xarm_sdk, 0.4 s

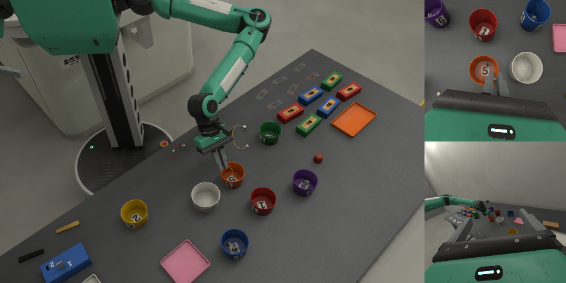R 548 -55 414, 23 97 -7, 97 -23 1, 110. L 581 495 87, 43 25 -87, 49 -87 -1, 9. Camera 1259 442 1010, -65 2 -76, 5 100 -1
right.set_servo_cartesian([547.6, -54.6, 414.2, 170.1, -85.8, 86.5])
right.set_gripper_position(850)
left.set_servo_cartesian([580.8, 495.4, 86.6, -179.2, -30.0, 28.9])
left.set_gripper_position(67)

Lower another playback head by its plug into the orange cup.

right.set_servo_cartesian([548.1, -54.3, 414.2, 169.3, -85.9, 87.3])
left.set_servo_cartesian([587.1, 532.9, 46.2, -179.2, -30.2, 28.9])
left.set_gripper_position(0)
